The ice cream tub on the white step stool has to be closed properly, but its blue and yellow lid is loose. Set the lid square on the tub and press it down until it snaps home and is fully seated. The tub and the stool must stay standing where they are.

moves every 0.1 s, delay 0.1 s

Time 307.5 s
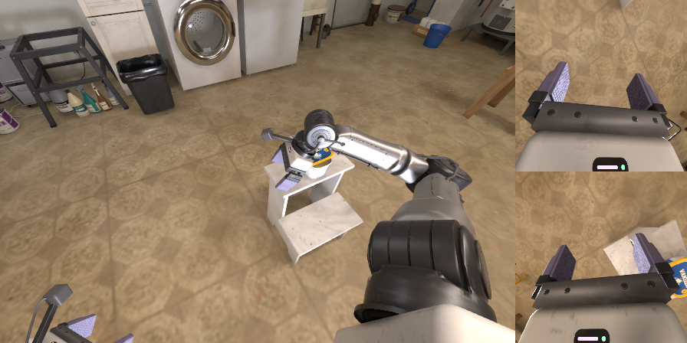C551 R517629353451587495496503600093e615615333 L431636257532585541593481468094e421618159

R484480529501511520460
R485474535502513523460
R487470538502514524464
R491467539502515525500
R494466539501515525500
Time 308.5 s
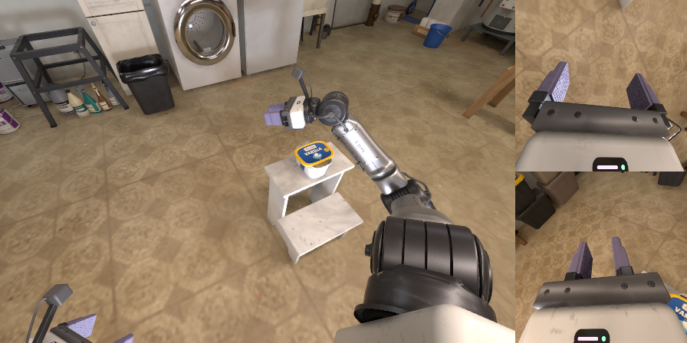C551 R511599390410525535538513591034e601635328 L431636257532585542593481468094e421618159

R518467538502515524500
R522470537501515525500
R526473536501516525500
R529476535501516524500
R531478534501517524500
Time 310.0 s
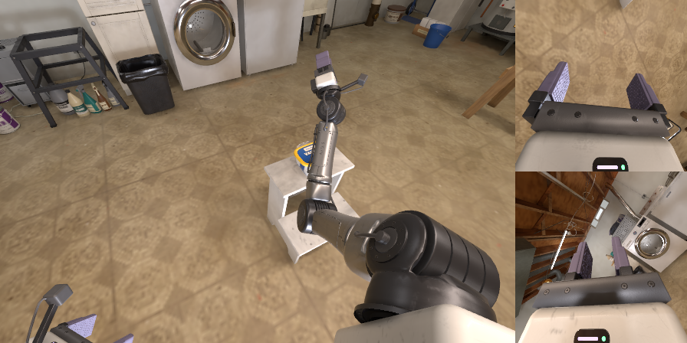C551 R560586434506450587544579542034e537651327 L431636257532585541593481468094e421618159

R519543503495520522500
R513548499495519521500
R505553495494519520500
R499556491493519519500
R492557488493518518500
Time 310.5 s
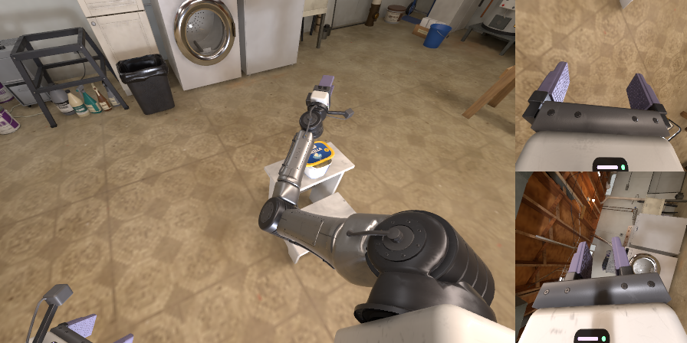C551 R565608434547466582525594525034e512644322 L431636257532585541593481468094e421618159

R487557486492517517500
R482557484492516516500
R477556482492515514500
R472555479492514513500e479491488
R469554478491514512500e479489490
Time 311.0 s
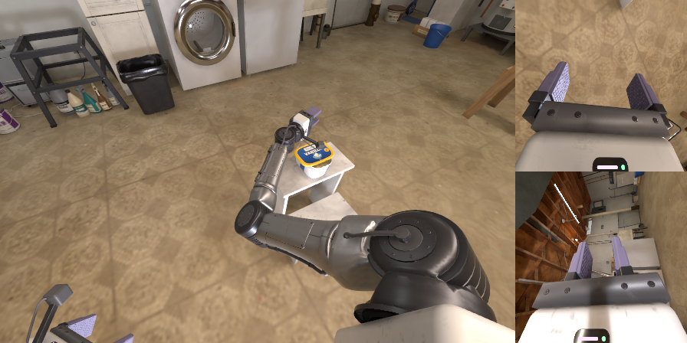C551 R555640424576496565500600506034e500639315 L431636257532585541593481468094e421618159

R465551477491513511500e482489491
R464548477491511510500e486492492
R466543477492510508500e489492494
R469538479493508507500
R476527484495506505500
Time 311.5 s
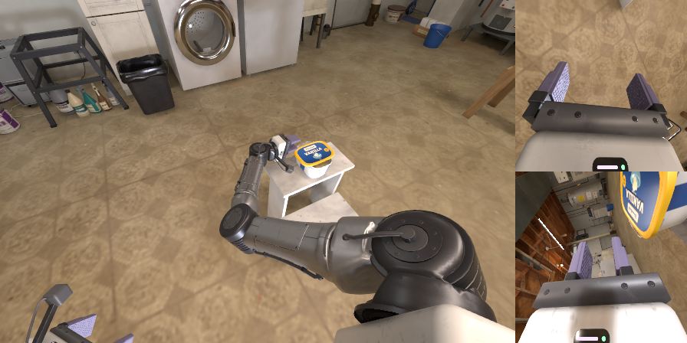C551 R537664413586517549484598493034e493635311 L431636257532585541593481468094e421618159

R483518489496504504500
R490510494
R495504498499501501500
hold
R501500500
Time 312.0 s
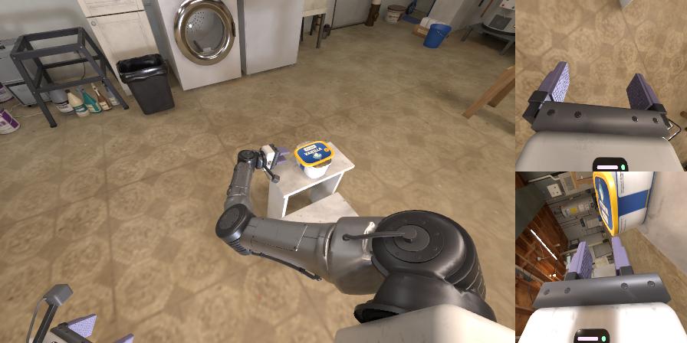C551 R532669410587522544480598490034e492635311 L431636257532585541593481468094e421618159

R501500500
hold
hold
hold
R503507499501500498500
R507514497502501496500
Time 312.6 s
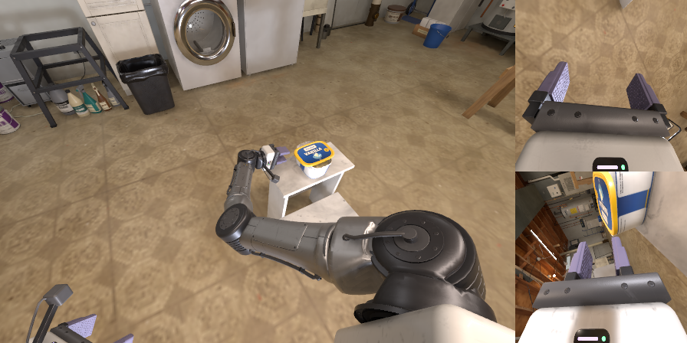C551 R532669410587522544480598490034e493635311 L431636257532585541593481468094e421618159

R513520496503501494500
R517520498503501492500
R520518502504501492500
R522513505504501493500
R521508507503500495500
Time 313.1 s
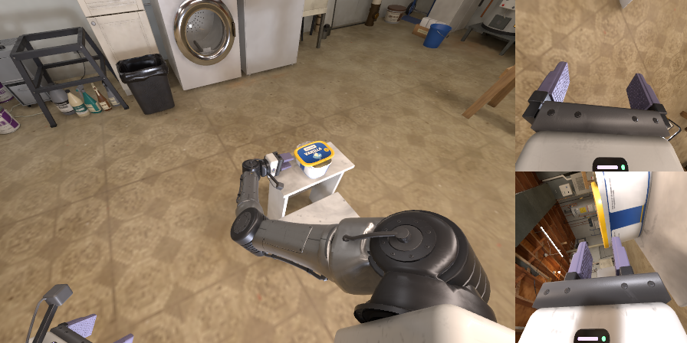C551 R541679409590507543493600497034e505644314 L431636257532585541593481468094e421618159

R517504507501500497500
R512501505e511505504
R508500504
hold
hold
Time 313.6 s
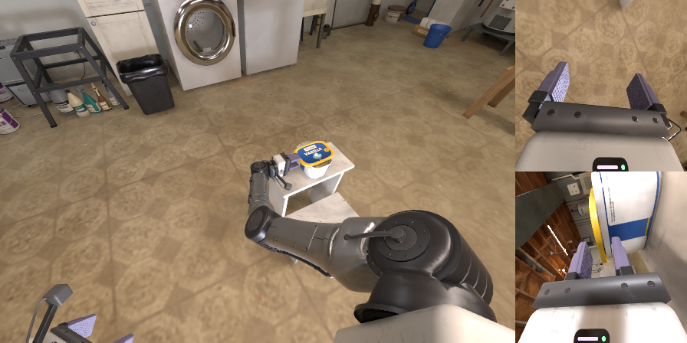C551 R547680412590505543496600498034e510646316 L431636257532585541593481468094e421618159

hold
R500500500
hold
hold
R500500500500500500466
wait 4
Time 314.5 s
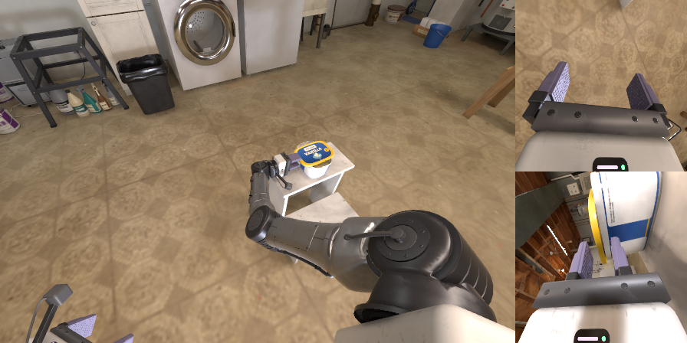C551 R547680412590505544496600498018e510646316 L431636257532585541593481468094e421618159

hold
hold
hold
R500496500500499500500
R501489498500496500500
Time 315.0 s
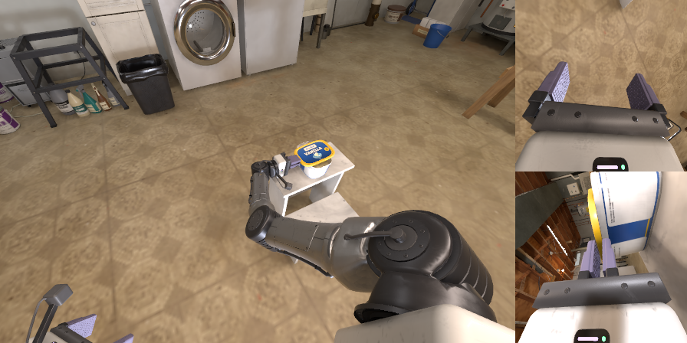C551 R547680412590505544496600498009e510646316 L431636257532585541593481468094e421618159

R503487495500492500500
R504491491500487500500
R506495490500484500500
R508497489500482500500
R510497489501481500500e503515464
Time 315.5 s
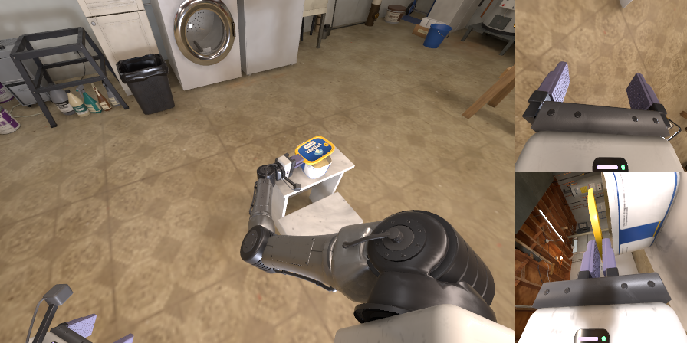C551 R550675407575506566496600497009e507652300 L431636257532585541593481468094e421618159

R510498490501480499500e506514466
R511499490500480499500e510513470
R511500491500480500500e513512474
R512500492500480500500
R512500494500480500500
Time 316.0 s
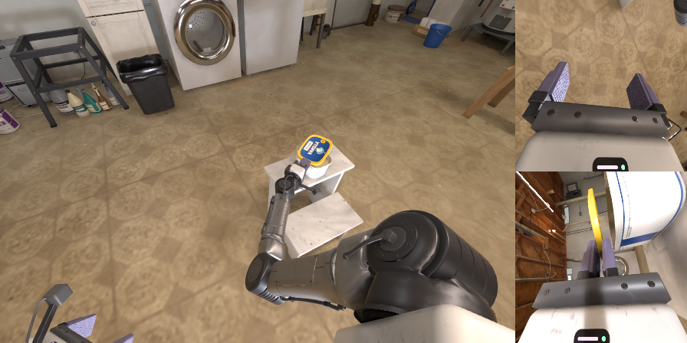C551 R555675403550505586497600496009e512658285 L431636257532585541593481468094e421618159

R513500495500481500500
R513500495500481500500
R514500496500480500500
R514500497500480500500
R514500498501480500500e550517490
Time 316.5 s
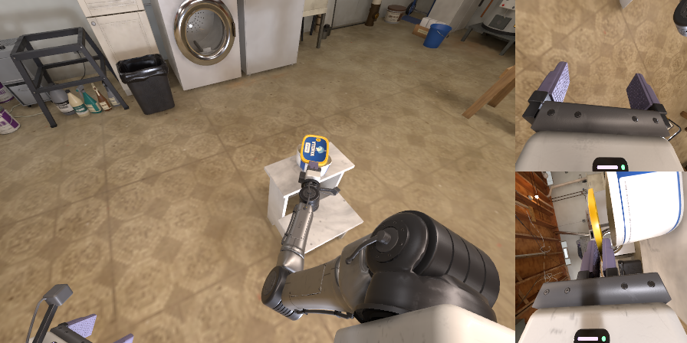C551 R563675400515505599499600495009e524664279 L431636257532585541593481468094e421618159

R514501499501480500500e557516490
R515502499500480500500e560512493
R515501501500480500500
R514501502500480500500
R514502503500481500500
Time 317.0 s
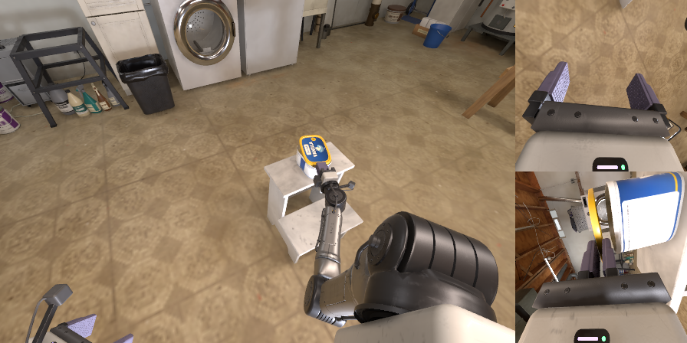C551 R569675401483505598501600495009e553670277 L431636257532585541593481468094e421618159

R513502503500482500500
R511502504500483500500
R509501504500486500500
R506500503500491500500
R504500501500495500500
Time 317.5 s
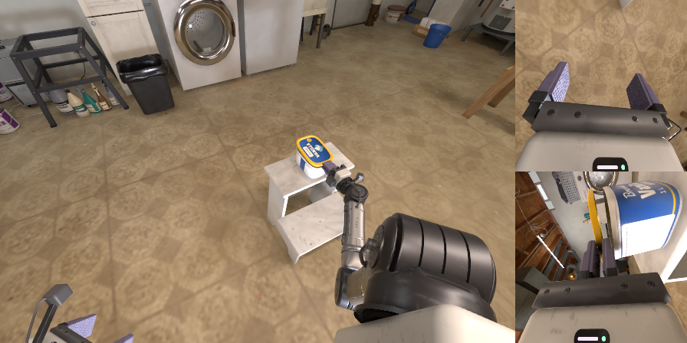C551 R575676402457504590502600496009e570668283 L431636257532585542593481468094e421618159

R501501500
R500501500500499500500
hold
hold
hold
R501501500498501499500
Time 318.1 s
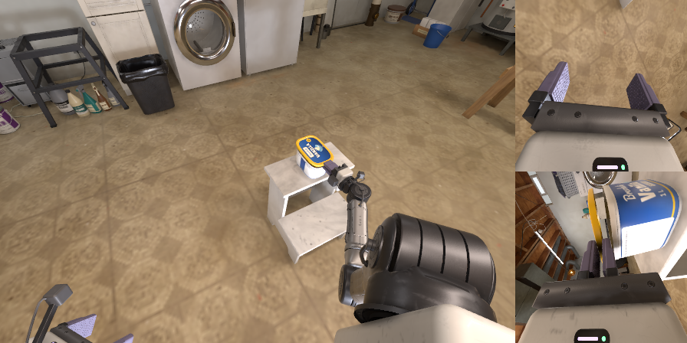C551 R575676402455504589502600496009e571668283 L431636257532585541593481468094e421618159

R502502500496501498500
R502504500496501498500
R501507500
R500509500
R500509500
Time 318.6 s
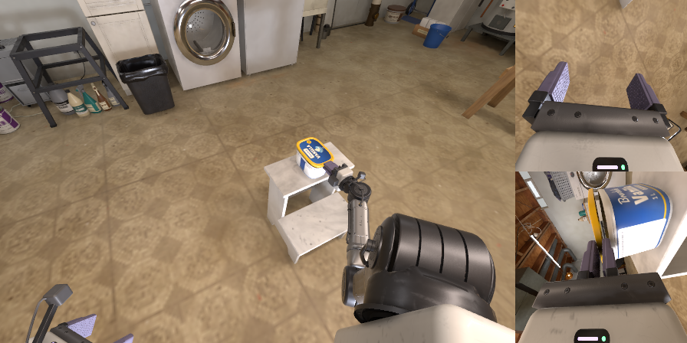C551 R576678402456509590504600491009e572667283 L431636257532585541593481468094e421618159

R500506500
R500504500
R500502500
hold
hold
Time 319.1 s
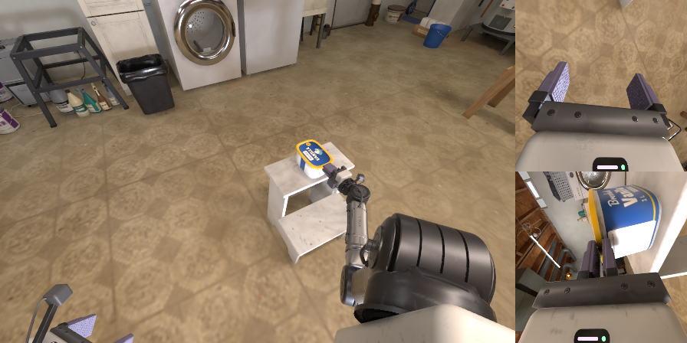C551 R576681402456509590504600492009e572668283 L431636257532585541593481468094e421618159

R500500500500500500518
hold
hold
hold
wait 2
R500500499
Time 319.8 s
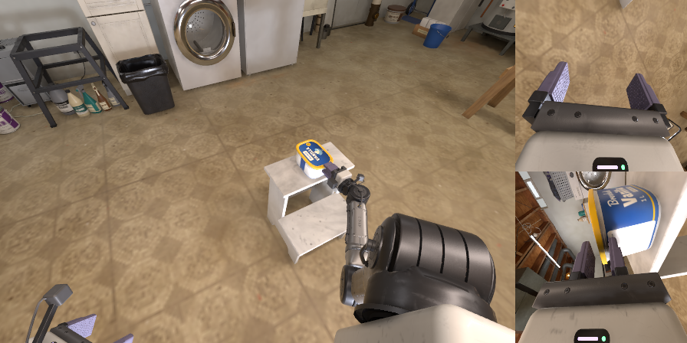C551 R576681402456509590504600492027e572668283 L431636257532585541593481468094e421618159

R502498494499500499500
R505496489498499498500e505500490
R507493488494498493500e516498487
R505489491490497488500e527495489
R502484498486496483500e534491497
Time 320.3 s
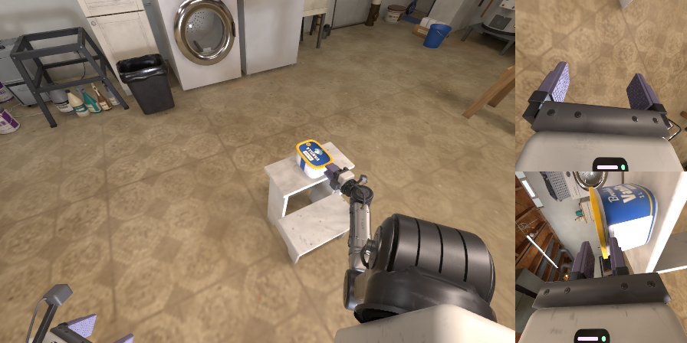C551 R578678398456520587513598484027e578667279 L431636257532585541593481468094e421618159

R498482504483496480500
R495483511482496479500
R493486516482496479500
R491489521482496478500
R490491524481496478500
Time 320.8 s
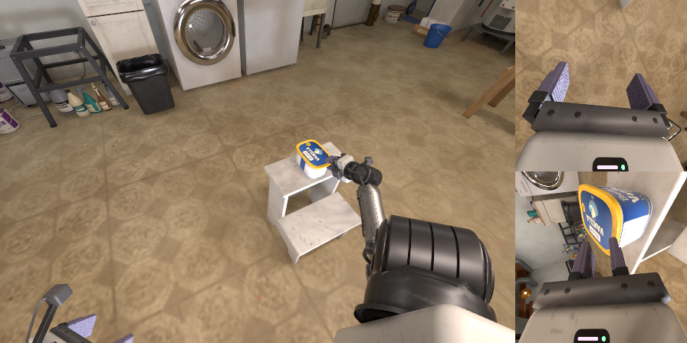C551 R575670404465561571549577459027e591660291 L431636257532585541593481468094e421618159

R488494527481496479500
R487497529482496479500
R486502530482496479500
R485506531483496480500e499466559
R486510528485496482500e502461554
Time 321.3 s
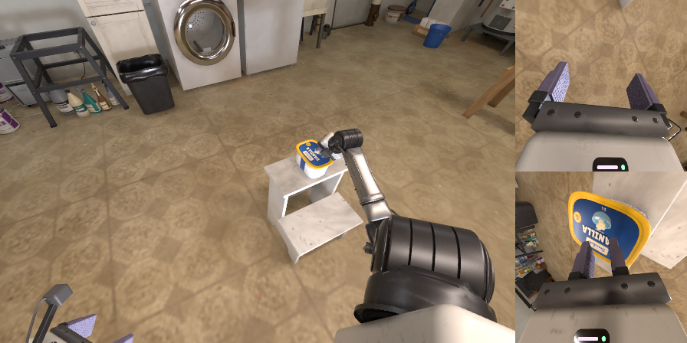C551 R569670417487587548572542444027e594647321 L431636257532585542593481468094e421618159

R489512524488497485500e502461546
R493514517492498490500e497473532
R495514511495499495500e496483519
R497510504e498492508
hold
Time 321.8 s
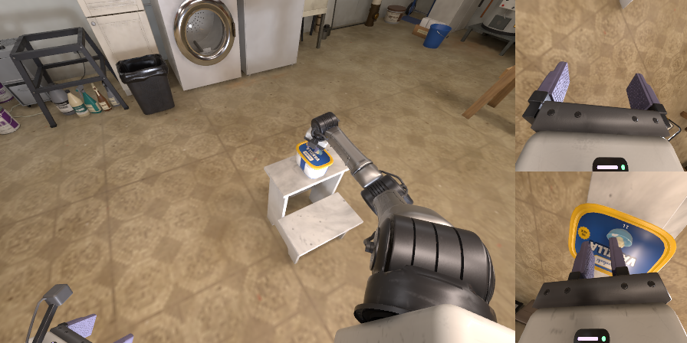C551 R565676427503595532580517443027e593634336 L431636257532585541593481468094e421618159

hold
hold
R500501500
R500503500
R500504500
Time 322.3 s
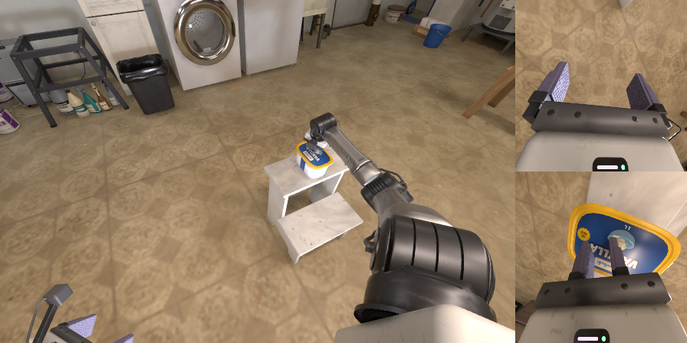C551 R565677427503595533580517443027e593634336 L431636257532585541593481468094e421618159

R500505500
R500506500
R500507499
R500509498
R500511498
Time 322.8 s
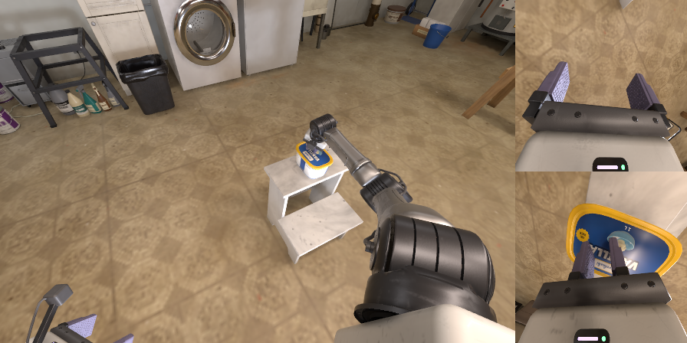C551 R565678427503595532580517443027e593634335 L431636257532585542593481468094e421618159

R500513498
R500515498
R500516497
R500519497
R500521497
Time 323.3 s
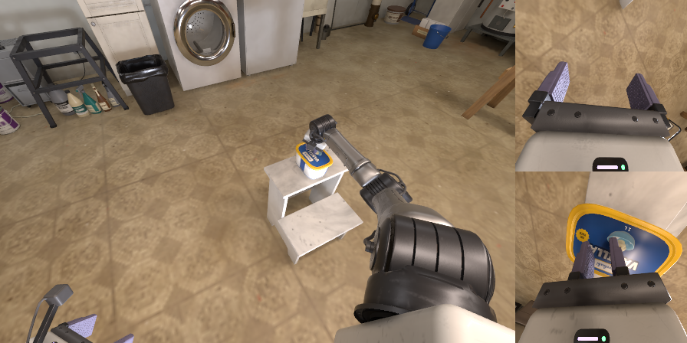C551 R564678427503595532580517443027e592634335 L431637258532585542593481468094e421619159

R499501498500500500500 L499500498
R500501499
hold
R500502500
hold
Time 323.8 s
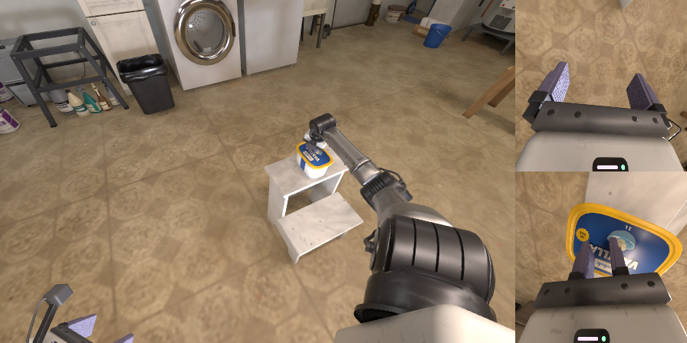C551 R564678427503595531580516443027e593634336 L431636257532585541593481468094e421618159

hold
R501482497502500501540
R501462493501500501540
R500448486501500500540
R498448479500500499540e515495494
